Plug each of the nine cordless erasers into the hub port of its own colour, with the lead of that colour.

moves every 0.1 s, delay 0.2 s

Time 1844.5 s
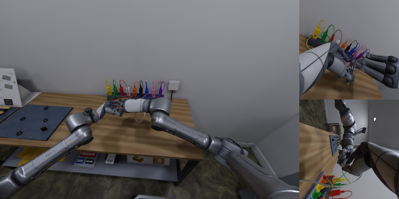C543 R464612355449554567414463464000t517539634i519561636m507549568r489547560e584622294 L462617356593534515516500401015t516471622i518428623m507453579r489457571e369617252 E504542

L488495496
R501498499 L481494492
R502496499 L473494486
R503493500 L471495482500499500500
R504491502 L474497482
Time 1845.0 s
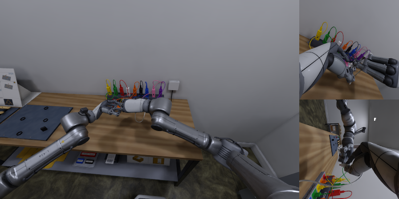C543 R465611355449554567414463464000t517539634i519561636m507549568r489547560e584622294 L454616353593534515516499401015t516471622i518428623m507453580r489457571e362610247 E504542

R505490505500501498500 L482500484
R504490509499502495500 L488501487
R503490512499504493500 L493501490
R502490516499505491500
R501492520499506490500
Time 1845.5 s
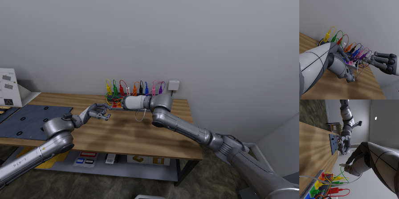C543 R466607359452556568412467466000t517539634i519561636m507549568r489547560e584617300 L445615346593534516517500401015t516471622i518428623m507453580r489457571e356601237 E504542

R501493524499506489500 L501499499
R500495527499506490500t505522492e483481520
R500497529499506490500
R500499531499506490500
R500499533499505491500
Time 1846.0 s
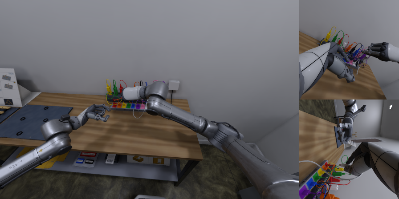C543 R467605373472565570404484476000t517539634i519561636m507549568r489547560e577607309 L444616345593534516517499401015t516471622i518428623m507453580r489457571e356601237 E504542

R500501533499505493500t506522491
R501503533500504495500t506522491
R502504531500502496500t506522491
R502503526500501498500t506521492
R502502520t502522492i503474489
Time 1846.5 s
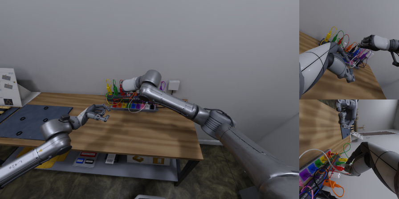C543 R467606388485569571402495483000t517540634i519561636m507549568r489547560e570596317 L444616345593534516517499401015t516471622i518428623m507453580r489457571e356601237 E504542

R502502514t502522492
R501501509t502523491
Rt502523491
Rt503523491
Rt503523491
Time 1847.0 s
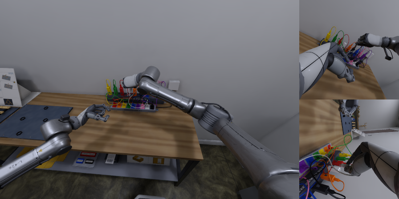C543 R467608397486569571401496484000t517539634i517560636m507549568r489547560e568593318 L444616345593534516517499401015t516471622i518428623m507453580r489457571e356601237 E504542

Rt503523491
Rt503523491
Rt503523491
Rt503523491
R501499500t503523491
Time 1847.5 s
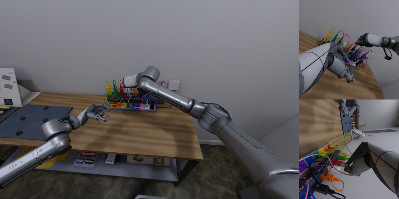C543 R467608397486569571401496484000t517538634i517560636m507549568r489547560e568593318 L444616345593534516517499401015t516471622i518428623m507453580r489457571e356601237 E504542

R501501503t503523491
R501502506t503523491
R500504509500499499500t503523491
R500505513t503523491
R498508519499499499500t503523491
R496509524499498498500t503523491
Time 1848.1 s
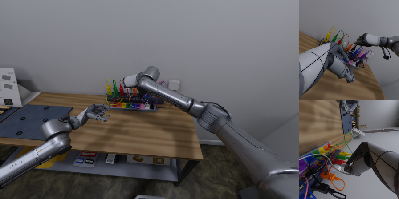C543 R467609401486569571401497483000t517538634i517560636m507549568r489547560e566591320 L444616345593534516517499401015t516471622i518428623m507453580r489457571e356601237 E504542

R493509526499498498500t503523491
R490507525500498498500t503524491
R487506524t503524491
R486504521t503524491
R488503514500500500500t503524491
